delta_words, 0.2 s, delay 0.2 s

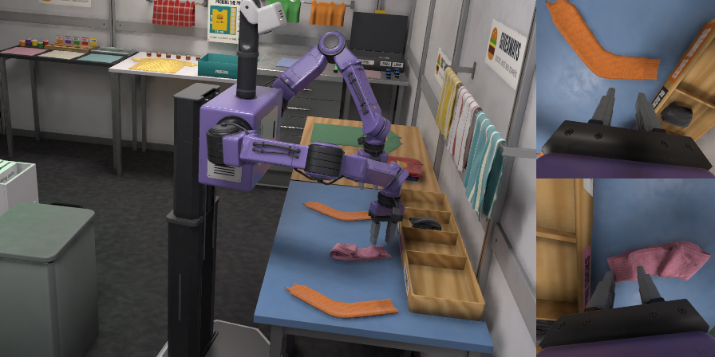R 404 856 1683, -4 100 -1, -97 -4 -24, 40. L 392 776 1928, 0 100 1, 99 0 11, 38. Base. Camera 1709, 2 37 93, 100 -6 0

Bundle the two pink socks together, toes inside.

R right 3 down 30 away 5 ccw 1 L right 0 B500500500
